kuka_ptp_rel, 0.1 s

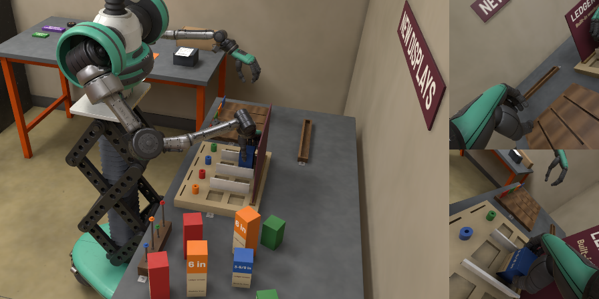R joints 38 16 -46 81 63 -71 -57, 469 19 884, 10 0 -100, -4 100 -1, 47, tips 15 15 124, 21 77 125, 5 77 125, -12 76 122, -28 73 109. L joints -36 49 36 116 72 -46 -18, 398 438 981, 24 -5 -97, -95 20 -24, 28, tips 15 -25 124, 21 -68 125, 4 -68 125, -12 -69 122, -28 -71 110. Torso joints 359. Base. Camera 638 -1320 1804, -15 82 -56, 98 22 5

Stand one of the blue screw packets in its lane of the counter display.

R: PTP_REL {A1 0.08, A2 -0.06, A3 0.04, A4 -0.23, A5 0.07, A6 0.00, A7 -0.15}
R: GRIP(32.2)
L: PTP_REL {A1 0.06, A2 0.06, A3 -0.07, A4 -0.04, A5 -0.03, A6 0.01, A7 0.06}
L: GRIP(28.1)
